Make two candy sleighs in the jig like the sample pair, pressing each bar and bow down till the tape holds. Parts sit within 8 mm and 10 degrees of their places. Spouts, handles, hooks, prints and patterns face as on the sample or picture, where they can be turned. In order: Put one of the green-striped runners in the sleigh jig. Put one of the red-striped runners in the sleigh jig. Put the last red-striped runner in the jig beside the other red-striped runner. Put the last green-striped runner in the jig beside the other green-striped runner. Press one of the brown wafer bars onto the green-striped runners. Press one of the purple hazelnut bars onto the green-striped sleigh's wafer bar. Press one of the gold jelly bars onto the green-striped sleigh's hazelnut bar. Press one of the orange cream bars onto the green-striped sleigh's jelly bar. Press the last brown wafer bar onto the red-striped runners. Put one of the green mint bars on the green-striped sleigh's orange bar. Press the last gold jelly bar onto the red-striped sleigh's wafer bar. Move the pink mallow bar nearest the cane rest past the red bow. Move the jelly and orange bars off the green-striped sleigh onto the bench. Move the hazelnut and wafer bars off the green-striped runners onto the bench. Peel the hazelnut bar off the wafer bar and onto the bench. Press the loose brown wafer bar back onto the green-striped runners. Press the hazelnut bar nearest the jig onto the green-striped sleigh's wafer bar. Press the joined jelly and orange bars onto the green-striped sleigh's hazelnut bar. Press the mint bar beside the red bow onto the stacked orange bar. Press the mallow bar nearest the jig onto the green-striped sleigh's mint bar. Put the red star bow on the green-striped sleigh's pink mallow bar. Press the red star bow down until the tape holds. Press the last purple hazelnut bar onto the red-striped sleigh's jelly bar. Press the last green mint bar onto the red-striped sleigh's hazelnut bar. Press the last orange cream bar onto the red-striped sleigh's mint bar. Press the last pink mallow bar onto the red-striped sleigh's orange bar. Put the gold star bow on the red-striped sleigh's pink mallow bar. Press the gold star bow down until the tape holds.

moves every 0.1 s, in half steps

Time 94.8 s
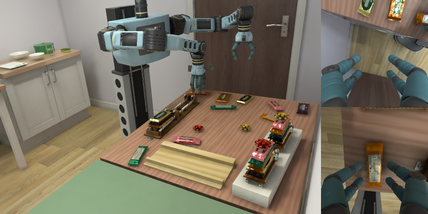C524 R543625588500600500459500409048t518468631i519532631m481531631r481468631e491548536 L603590598500600499404500530053t518534631i519465631m481465631r481534631e588557670

hold
hold
R499518498t500505500i500495500m500495500r500505500 Lt500508500i500493500m500493500r500508500
R499532498500498500500
R499532498i500495500r500505500
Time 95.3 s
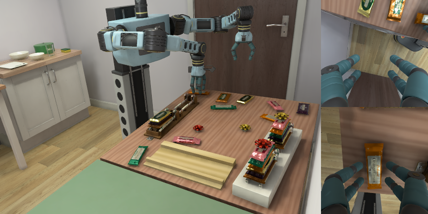C524 R543626588500600500459500409044t518470631i519530631m481530631r481469631e491549536 L603590598500600499404500530059t518538631i519463631m481463631r481537631e588557670

R500518500t500505500i500495500m500495500r500505500 Lt500502500
Rt500505500i500495500m500495500r500505500
Ri500495500r500505500 L496500498500496500500
Rt500504500i500495500m500495500r500505500 L486510488500478500500
